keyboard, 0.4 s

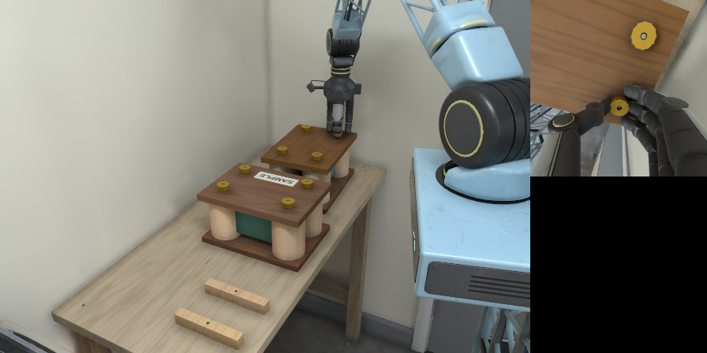R 219 580 1414, 0 100 -2, 22 2 98, 25, tips 0 -24 175, 30 17 177, 0 25 178, -30 16 177. Base. Camera 754, -1 47 88, 100 3 0

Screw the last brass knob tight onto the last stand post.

> e43 x15 thumb 0 -3 1 middle 0 0 1
